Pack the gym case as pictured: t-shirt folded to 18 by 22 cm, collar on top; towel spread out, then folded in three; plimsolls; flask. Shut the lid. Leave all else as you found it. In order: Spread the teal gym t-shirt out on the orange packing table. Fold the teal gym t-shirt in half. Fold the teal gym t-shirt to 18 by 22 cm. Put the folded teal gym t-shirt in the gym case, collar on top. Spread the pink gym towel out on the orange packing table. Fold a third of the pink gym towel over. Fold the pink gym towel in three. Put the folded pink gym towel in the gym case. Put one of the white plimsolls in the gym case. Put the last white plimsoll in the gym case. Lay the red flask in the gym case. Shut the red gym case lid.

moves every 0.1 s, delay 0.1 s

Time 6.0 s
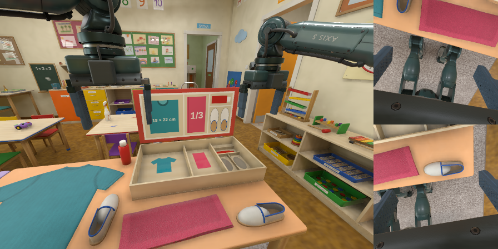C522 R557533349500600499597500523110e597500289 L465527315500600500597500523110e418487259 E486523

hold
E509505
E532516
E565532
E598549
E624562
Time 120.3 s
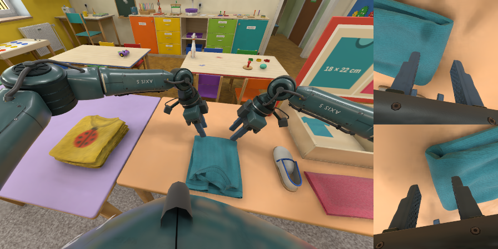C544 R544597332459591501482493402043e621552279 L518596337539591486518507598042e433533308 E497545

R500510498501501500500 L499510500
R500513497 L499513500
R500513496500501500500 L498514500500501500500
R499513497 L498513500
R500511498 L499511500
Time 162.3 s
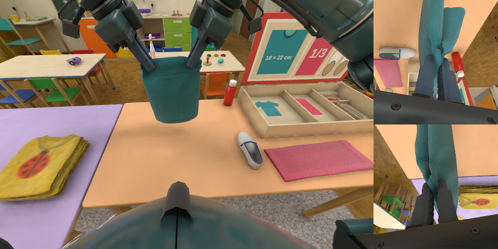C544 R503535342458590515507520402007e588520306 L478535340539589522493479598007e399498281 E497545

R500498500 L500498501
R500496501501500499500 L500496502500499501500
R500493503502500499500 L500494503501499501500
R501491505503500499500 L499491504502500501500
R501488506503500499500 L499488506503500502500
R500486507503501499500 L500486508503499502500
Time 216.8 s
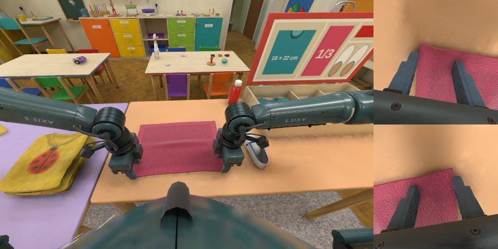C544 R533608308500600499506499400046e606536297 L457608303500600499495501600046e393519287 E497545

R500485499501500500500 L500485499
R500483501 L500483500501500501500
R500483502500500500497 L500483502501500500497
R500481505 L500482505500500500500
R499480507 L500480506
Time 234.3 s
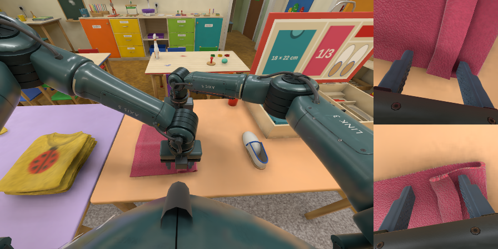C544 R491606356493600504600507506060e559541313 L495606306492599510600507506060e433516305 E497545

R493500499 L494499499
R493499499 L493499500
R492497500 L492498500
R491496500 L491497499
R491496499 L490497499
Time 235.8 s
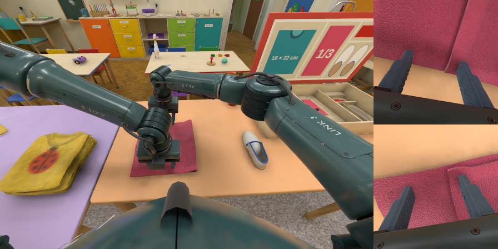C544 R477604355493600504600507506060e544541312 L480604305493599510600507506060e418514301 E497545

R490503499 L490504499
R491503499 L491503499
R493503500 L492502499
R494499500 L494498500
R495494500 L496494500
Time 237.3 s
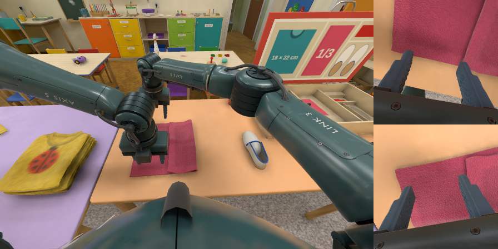C544 R470594355493600505600507506060e537537311 L473594304493599510600507506060e410507294 E497545

R492502499502500499494 L493502499501500499497
R490503499503500499500 L489503499501500499500
R489504499503500499494 L488503500502500499494
R487505499504500499500 L487504499502500498500
R486506499504500498493 L486506499502500498493
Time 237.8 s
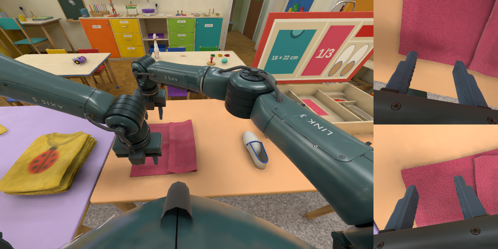C544 R466596354494599508600505506047e533537309 L469596304494599512600505506047e405509292 E497545

R487508499505500498500 L486508498502500498500
R488509499506500498496 L487509499503500498496
R490509499505500498500 L490509500502500498500
R493509500504500499500 L493510500502500498500
R496510500 L496511499
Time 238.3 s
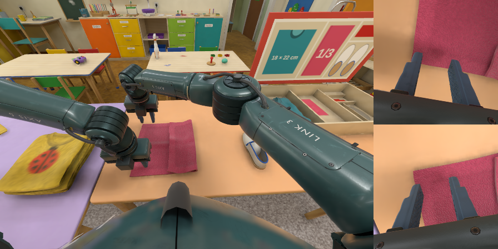C544 R459600354498599517600501506036e525539306 L462600304498599516600501506036e396512287 E497545

R497511500501500500500 L497510499
R498510500 L498509500
R498509500 L499509500
R499507501 L500507501
R500506500 L499506501
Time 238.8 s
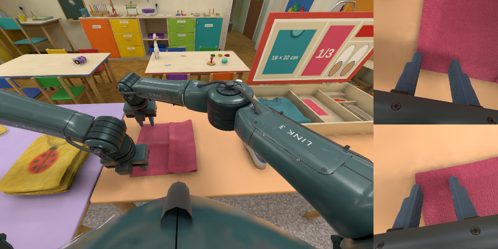C544 R458605354498598519600501506036e523542305 L460605303499599517600500506036e395516288 E497545

hold
R500501500 L500501499
hold
hold
hold
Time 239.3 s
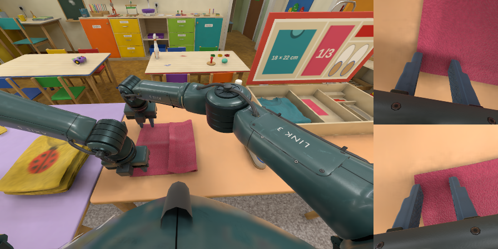C544 R457607354498598519600501506036e523543305 L460607303499599517600500506036e395517288 E497545

R500501500 L500501501
R500502500 L500502501
R500503501 L500503500
R500503501 L500503500
R500503501 L500503501
R500503500 L500503501
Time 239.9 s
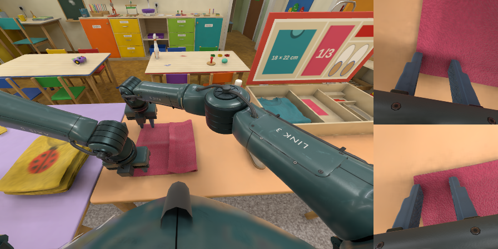C544 R457608354498598519600501506036e522543305 L460608304499599517600500506036e395518289 E497545

R500504500
L500503501
hold
R500503500500500500494 L500502501500500500494
R501503501 L501503501
R503504501499500500490 L502503500500500500493
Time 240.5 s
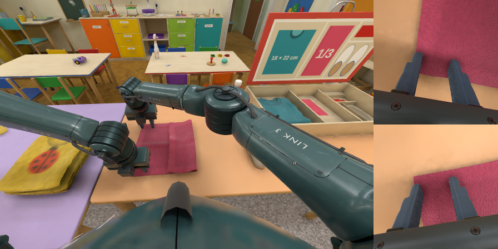C544 R457608354498598520600501506036e522544305 L460608304499598517600500506031e395518289 E497545

R504503500 L503502500
R504503500500500500492 L503503500500500500493
R504504501 L504503501
R504503501500500499493 L504503500499500500493
R505504501 L504503500
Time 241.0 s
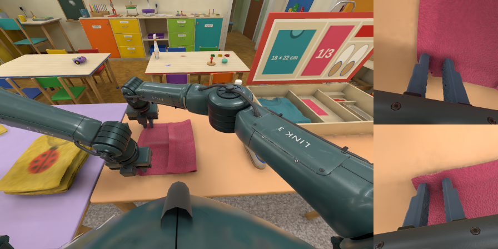C544 R459608355498598519600501506019e524543306 L462608304499598518600500506019e397518290 E497545

R505504501500500500493 L504503500500500500494
R506503501500500500493 L504503500500500500494
R505504501 L504503500
R504504501499500499495 L503503500
hold
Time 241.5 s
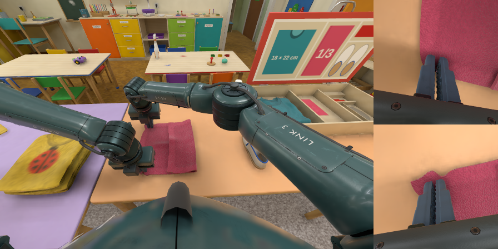C544 R461608355498598520600501507003e527543307 L464608304499598518600500506005e399518292 E497545

R501503500500500500500
hold
R501504501
hold
hold
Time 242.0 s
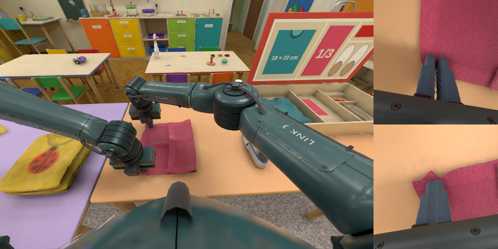C544 R461608355498598519600501507000e527543307 L464608304498598518600500506005e399518292 E497545

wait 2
R501498500499501499510
R501493500
R500491500499500499500
R500492500499500499510
R500495500498500500500
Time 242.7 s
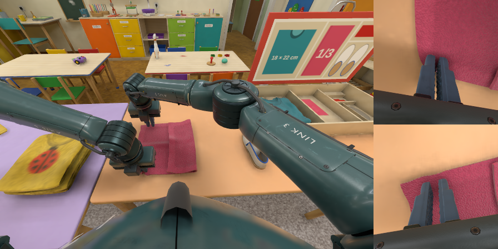C544 R461605354499598518600500506014e526542307 L464608304499598517600500506005e399518292 E497545

R500498500497500500510
R501499500497500500500
R501500499497500500511
R502500499497500500500
R502500499497500499511
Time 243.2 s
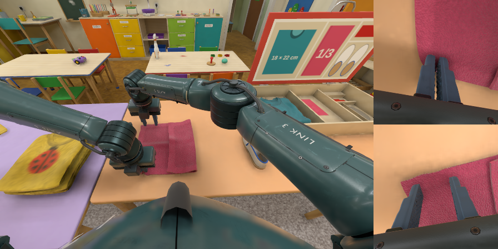C544 R462604354499599513600500506039e525541306 L464608304499598517600500506005e399518292 E497545

R502500499497500499500
R502501499497500500500
hold
hold
hold
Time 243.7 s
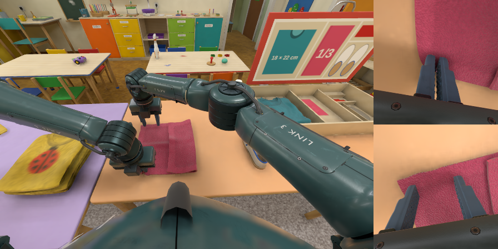C544 R463604354500600508600500506048e524542306 L464608304499598517600500506005e399518292 E497545

R499501500501500500500
R498501500
R495503500503500500500
R493504499504500499500
R491505498504500499500
R492504499504500500500
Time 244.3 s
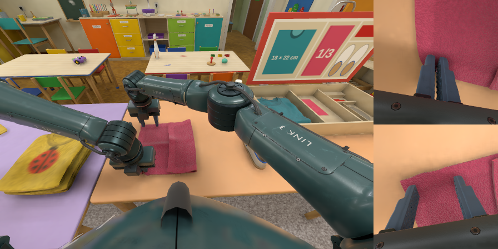C544 R461605353500599512600499506048e523542305 L464608304499598517600500506005e399518292 E497545

R495504499504500500500
R497502499
R498501500
hold
hold
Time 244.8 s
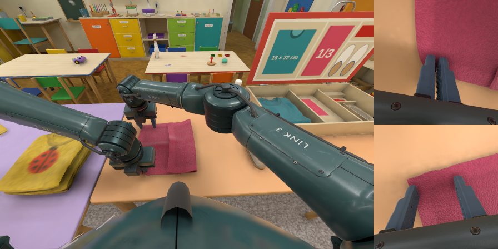C544 R458607353501598517600498506048e522542304 L464608304499598517600500506005e399518292 E497545

hold
R500501501
R500503501
R500504501
R501504501
R501504501
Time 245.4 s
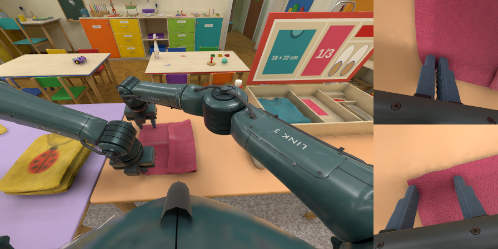C544 R458608353501598517600498506048e521543304 L464608304499598517600500506005e399518292 E497545

R500505501
R500505501
hold
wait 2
R501505501500500499493
R503505501
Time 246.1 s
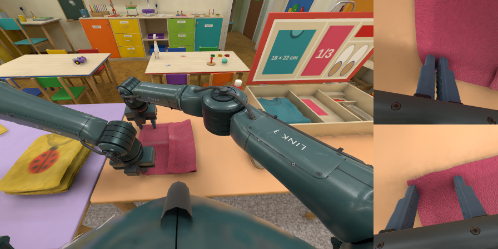C544 R458608353500599517600498506048e521544304 L464608304499598518600500506005e399518292 E497545

R504505501500500500490 L500502500
R505504501
R505504501500500499493
R505505501
R504505500500500500494
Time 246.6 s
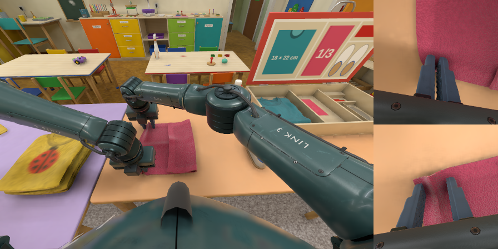C544 R459608353501598518600498506030e523543305 L464608304499598517600500506005e399518292 E497545

R505504501
R505504501500500499494
R505505501
R504505500500500500494
R505505501
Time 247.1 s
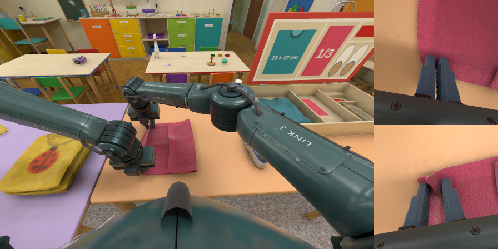C544 R461608354501598518600498506015e525543306 L464608304499598517600500506005e399518292 E497545

R505505501499500499493
R506505501499500499494
R505505500
hold
hold
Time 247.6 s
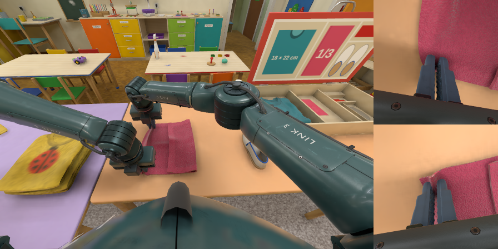C544 R463608354500598518600499506006e527543307 L464608304499598517600500506005e399518292 E497545

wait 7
R502504500 L500501500
R502502500500501500500 L500499500
R502500501500501501500 L501498500
R501498501499500502500 L501496500499500501500
R501495500499500502490 L501493500499500502500
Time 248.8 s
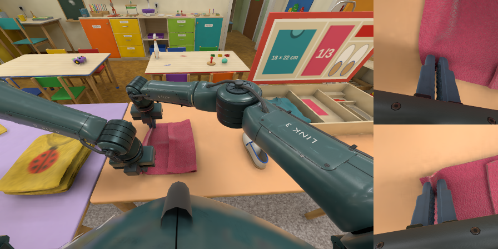C544 R464608354500598517600500506006e529542308 L464608304499599517600500506005e399518292 E497545

R501493500499500502500 L502491500500500502500
R502491500499500503500 L503490500500501502500
R504489500499500504500 L504489500499500503500
R506488501499500504500 L507488500499500504500
R508488501498500504500 L510487501499500504500
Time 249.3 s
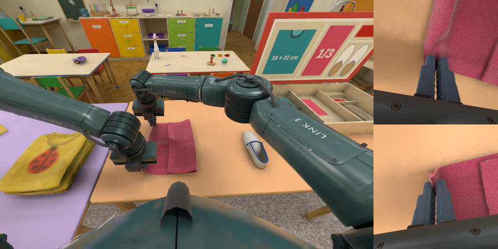C544 R465603354494599516600505506004e534540310 L466602304494599516600505506005e402514292 E497545

R512488500498500505500 L514486502499500504500
R515488501498500505500 L518486501498500505500
R518489501498500505500 L522488501498500506500
R520491501498500506500 L524491501499500506500
R523494501498500506500 L526494502499500506500e538494512
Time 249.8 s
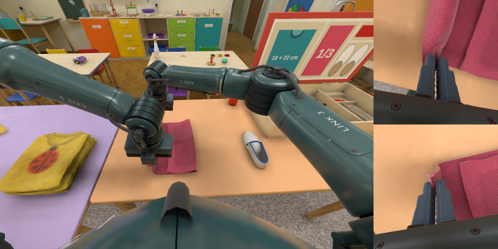C544 R473597354485598512599514506004e546538313 L475595305485598513599515506005e414509297 E497545

R523497502498500506500 L528497502499500506500e540496511
R523501502498500506500 L528501502499500505500e539499509
R522504501498499506500 L525504502498500505500e536504508
R519505501498499506500 L523507501498500505500
R516508501498500506500 L520509501499500505500
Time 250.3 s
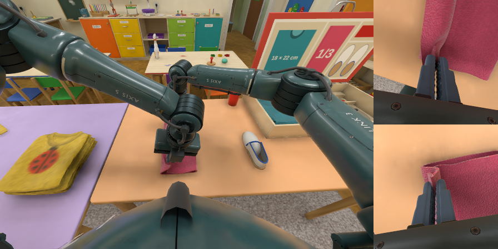C544 R485597355475596509597525506004e563539313 L490595306474596510597525505005e435508303 E497545

R513510501498500505500 L515511501499500505500
R510509501498500504500 L511511501499499504500
R507509500499499504500 L508510501500499503500
R504508500499499504500 L505509500500500503500
R502507500499500503500 L504508500499500503500
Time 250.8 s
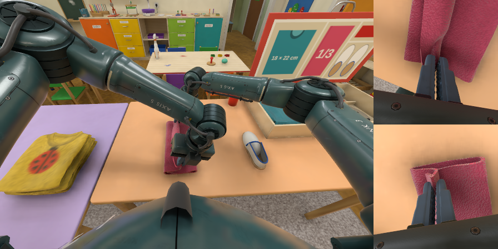C544 R491602355467594506594533506004e572544312 L497601306467594509594533506005e448513305 E497545

R502505501499500502500 L502506500499500502500
R502504500500500502500 L501505500500500501500
R501504500500500502500 L501504500500500501500
R500504500 L501504500
R500503500 L500503500500500501500
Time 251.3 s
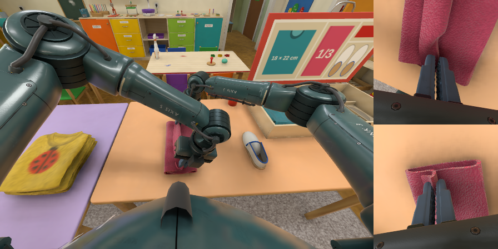C544 R491604355463593505593537505004e575547311 L498604306463593508593536505005e452516305 E497545

hold
hold
hold
R502500501500500499510 L502500500500500499505
R504500501500500498513 L504499500500500498513
R504498500500499498500 L505498501500500497500
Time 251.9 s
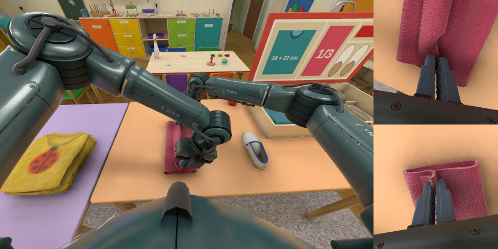C544 R492604355464593505593536505007e575547311 L498604306463593508593536505008e453516305 E497545

R504497500500499498511 L505498501500500497509
R503496500500500497500 L503497500500500497500
R503496500500500496507 L502496500500500497507
R502493501500500494500 L502493500500500494500
R502491501500500491507 L503491500500500490507
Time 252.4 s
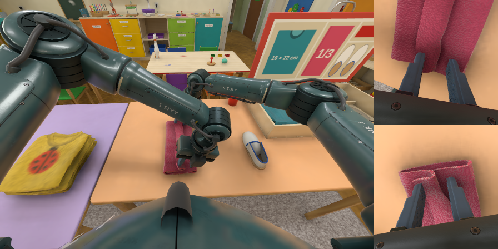C544 R494603355469595505595531506033e574545312 L500603306468595508595531506033e451516305 E497545

R502491500501500489500 L502490500501500488500
R502492500501500488506 L502492500501500489506
R500495500501500490500 L501495500501500491500
R498498500500500493507 L498498500500500493507
R497499500500500494500 L496500500500500494500
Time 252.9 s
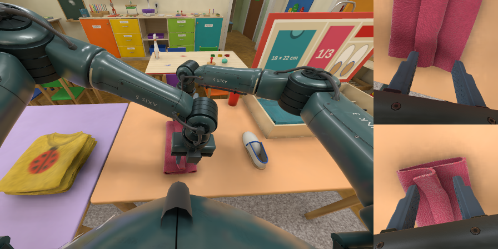C544 R495599355487599506599513506046e566539313 L501598306487599510599513506046e440514305 E497545

R495499500501500494507 L495500500500500494507
R493500499501500494500 L493500500500500494500
R493500499500500494500 L493500499500499494500
R495500499 L495500499
L498500500500500499500
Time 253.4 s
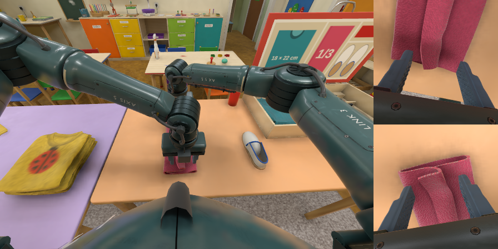C544 R492599355498600506600502506060e558537314 L498598306498600510600501506060e430514304 E497545

hold
hold
R501502501500500498500 L501503500500500499500
R502505501501500497500 L502506499501500497500
R502506500501500497500 L502507500501500496500
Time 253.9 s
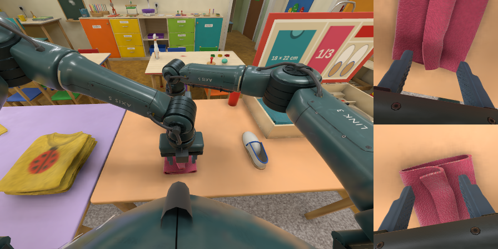C544 R492599355500600506600500506060e556537314 L498599306500600510600500506060e429515304 E497545

R503506500500500497500 L502506500500500497500
R503506500500500496500 L503506500500500497500
R503506500501500496500 L503506500501500497500
R502505500 L502506500
R501506500 L502506500
